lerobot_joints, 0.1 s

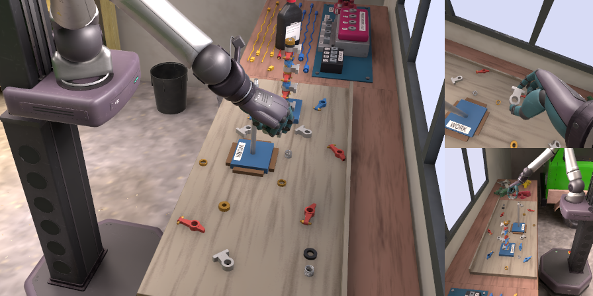R joints 57 36 44 110 29 15 -44, 545 -59 240, 1 37 -93, 100 -1 0, 25, tips 15 19 124, 15 74 125, 6 45 63, -10 42 56, -22 42 51. Torso joints 704. Base. Camera 661 -987 864, -20 78 -59, 97 24 0
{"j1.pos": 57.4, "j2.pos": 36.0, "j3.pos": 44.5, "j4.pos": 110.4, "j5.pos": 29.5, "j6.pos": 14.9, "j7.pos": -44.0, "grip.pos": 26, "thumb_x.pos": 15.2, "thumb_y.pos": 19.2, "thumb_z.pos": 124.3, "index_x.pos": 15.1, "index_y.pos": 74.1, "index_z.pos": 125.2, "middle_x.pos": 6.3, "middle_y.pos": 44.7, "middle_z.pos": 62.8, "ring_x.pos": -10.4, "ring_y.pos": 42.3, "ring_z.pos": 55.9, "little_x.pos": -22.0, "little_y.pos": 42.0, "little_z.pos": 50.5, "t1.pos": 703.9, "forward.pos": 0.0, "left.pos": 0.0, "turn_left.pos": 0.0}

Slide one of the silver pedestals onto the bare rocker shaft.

{"j1.pos": 55.2, "j2.pos": 28.2, "j3.pos": 48.5, "j4.pos": 117.0, "j5.pos": 32.8, "j6.pos": 12.3, "j7.pos": -39.5, "grip.pos": 10, "thumb_x.pos": 16.2, "thumb_y.pos": 35.9, "thumb_z.pos": 121.0, "index_x.pos": 17.1, "index_y.pos": 58.3, "index_z.pos": 122.0, "middle_x.pos": 6.3, "middle_y.pos": 44.7, "middle_z.pos": 62.7, "ring_x.pos": -10.2, "ring_y.pos": 42.2, "ring_z.pos": 56.1, "little_x.pos": -21.5, "little_y.pos": 41.5, "little_z.pos": 51.3, "t1.pos": 703.9, "forward.pos": 0.0, "left.pos": 0.1, "turn_left.pos": 0.0}
